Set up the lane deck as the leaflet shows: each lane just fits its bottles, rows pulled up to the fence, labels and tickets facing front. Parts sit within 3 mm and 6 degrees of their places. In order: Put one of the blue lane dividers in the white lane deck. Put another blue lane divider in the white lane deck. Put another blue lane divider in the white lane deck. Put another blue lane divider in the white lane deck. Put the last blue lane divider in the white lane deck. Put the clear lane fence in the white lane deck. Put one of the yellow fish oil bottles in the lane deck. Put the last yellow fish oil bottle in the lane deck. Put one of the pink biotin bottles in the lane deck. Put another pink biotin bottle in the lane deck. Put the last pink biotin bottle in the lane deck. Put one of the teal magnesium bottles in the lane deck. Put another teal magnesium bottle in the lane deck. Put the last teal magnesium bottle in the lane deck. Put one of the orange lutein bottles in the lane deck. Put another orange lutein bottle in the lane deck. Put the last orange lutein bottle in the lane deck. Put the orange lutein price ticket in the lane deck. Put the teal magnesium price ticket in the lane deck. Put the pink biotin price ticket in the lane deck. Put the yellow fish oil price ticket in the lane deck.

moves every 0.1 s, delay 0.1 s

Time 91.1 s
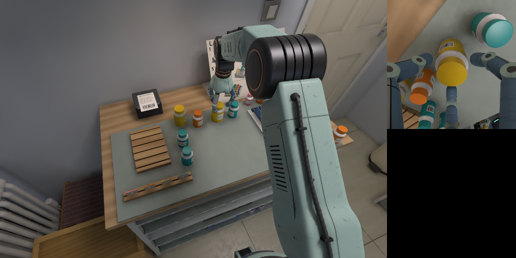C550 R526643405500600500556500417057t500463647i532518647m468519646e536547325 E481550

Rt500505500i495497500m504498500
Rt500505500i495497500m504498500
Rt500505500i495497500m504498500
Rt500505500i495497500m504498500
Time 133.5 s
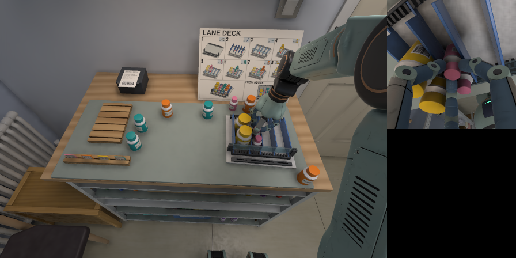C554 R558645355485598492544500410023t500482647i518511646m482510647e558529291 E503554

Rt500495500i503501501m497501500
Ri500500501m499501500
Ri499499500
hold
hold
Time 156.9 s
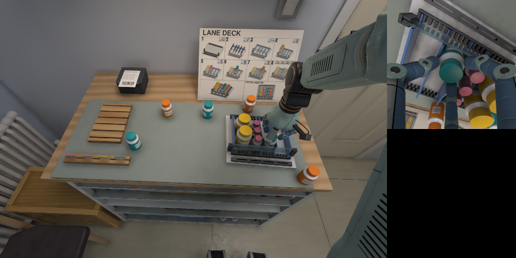C554 R568642344501600499401501513041t500471646i524515647m475514646e557521280 E503554

R492481500500499500500
R483479500
R470481500500496500500
R458486500500493500500
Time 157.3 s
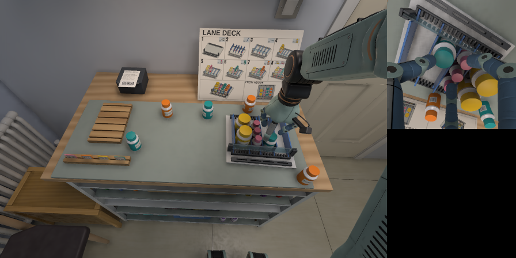C554 R563633344501600499401501511051t500467646i529516647m471517646e555519275 E503554

R452489501499490501500
R449492501499487501500
R449494501500485501500
R448495501501484501500
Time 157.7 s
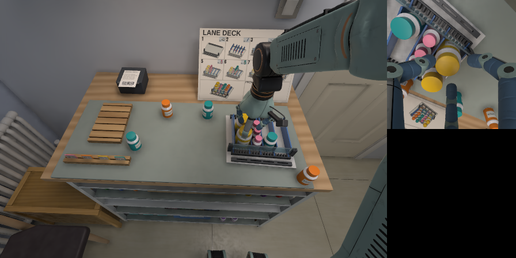C554 R542629345501600499400501494052t500467646i529517647m471517646e549517273 E503554

R448496501500484501500
R448497501500484501500
R448498501500483501500
R448499501500483501500
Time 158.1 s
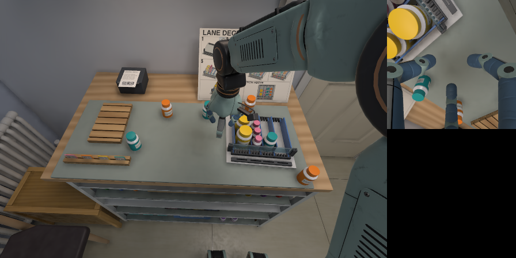C554 R519627345501600500405501470052t500467646i529517647m471517646e543518274 E503554

R448500501500484501500
R448500501500483501500
R448501501500483501500
R448502501500484501500
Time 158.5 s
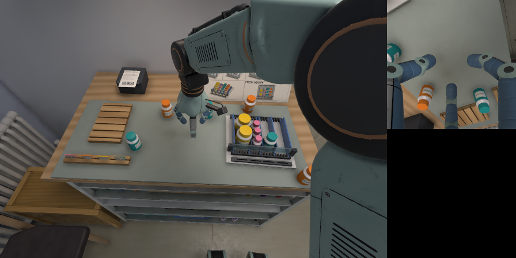C554 R496627346501600500415501447052t500467646i529517647m471517646e534522278 E503554

R447503501500484501500
R449504501500484501500
R448505501500483501500
R449507501501484501500
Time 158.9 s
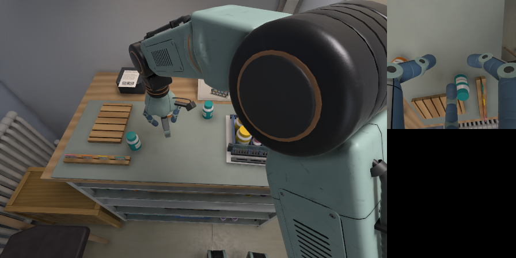C554 R473628346501600499431500428052t500467646i529517647m470517646e523528283 E503554

R449509501501487501500
R451510501500490501500
R459511501500494501500
R469512501500497501500
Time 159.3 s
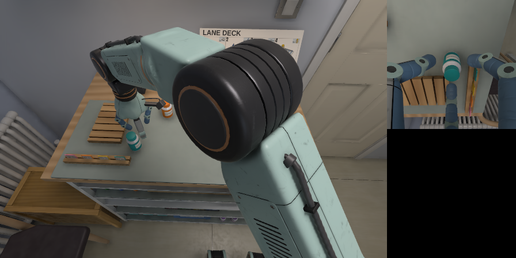C554 R451632347501600500445500416052t500467646i529517647m470517646e509538287 E503554

R480512500
R489510500
R496505500
hold
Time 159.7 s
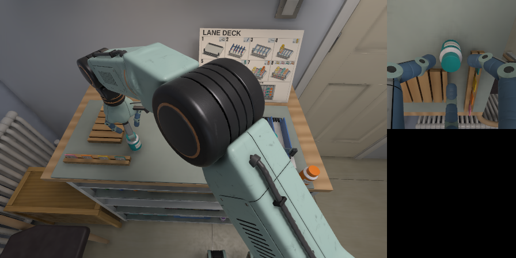C554 R444637347500600500447500415052t500467646i529517647m470517646e503545289 E503554

hold
hold
R499509501500499500500
R498516502
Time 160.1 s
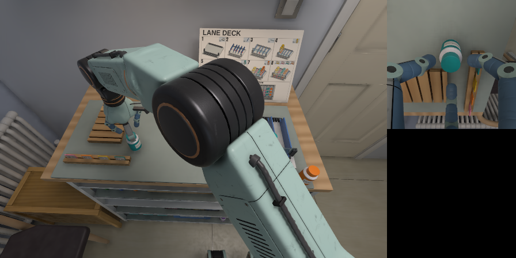C554 R443637347500600500447500415052t500467646i529517647m470517646e503545289 E503554

R498518502
R499515501
R500510500
hold
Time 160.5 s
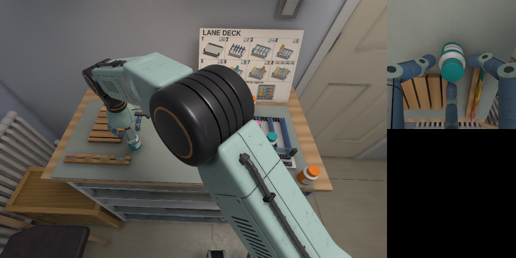C554 R443645347500600499447500415052t500467646i529517647m470517646e501549291 E503554

hold
Rt500504500i496498500m504498500
hold
Rt500504500i496498500m504498500
Rt500504500i496498500m504498500
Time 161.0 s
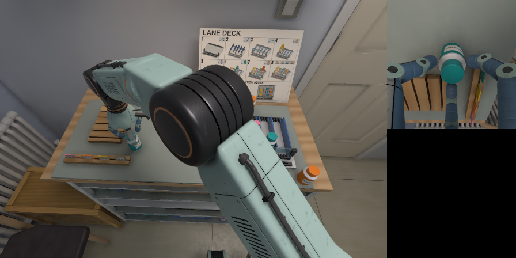C554 R443645347500600500447500415046t500469646i527515647m473516646e501549291 E503554

Rt500504500i496498500m504498500
Rt500504500i496498500m504498500
Rt500504500i496497500m504498500
Rt500504500i496497500m504498500
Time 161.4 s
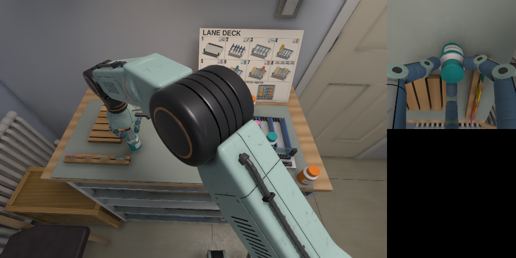C554 R443645347500600500447500415037t500474646i523513647m477514646e501549291 E503554

Rt500504500i496497500m504497500
Rt500504500i499500500m499500500
Rt500502499i496498498m503498498
Rt500506497i490494495m509495496
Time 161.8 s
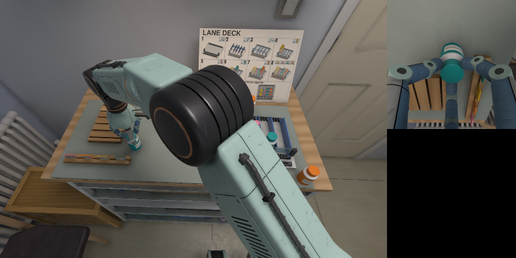C554 R443645347500600500447500415031t500478647i521512647m479512647e501549291 E503554

Rt500510495i485491492m515491493
Rt500511495i484491492m516491493
Rm515492493
Ri485492493
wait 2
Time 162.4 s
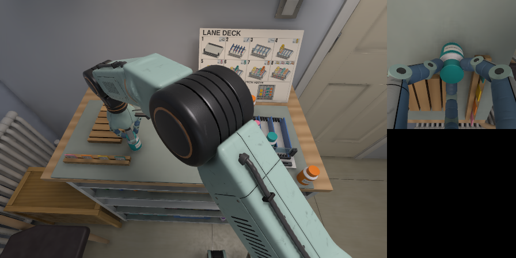C554 R443645347500600500447500415028t500479646i519511646m480511646e501549291 E503554

R500493500
R502485500
R508476500500501500500
R516471501500503500500
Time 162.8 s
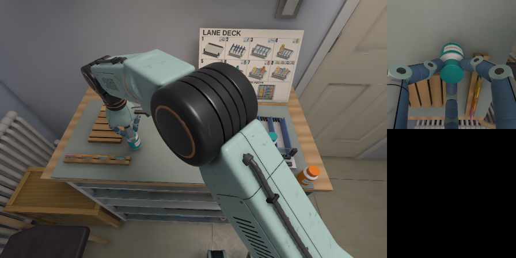C554 R444640347500600500447500415028t500479646i519511646m480511646e502547290 E503554

R528469502500506500500
R538470503500510500500
R546473504500514500500
R548477503500517499500
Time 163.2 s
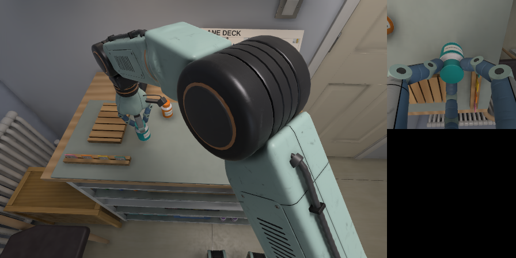C554 R457627348499600500438500422028t500479646i519511646m480511646e511537287 E503554

R550481503499518499500
R550484504499519499500
R552486505500520500500
R551488504500519500500
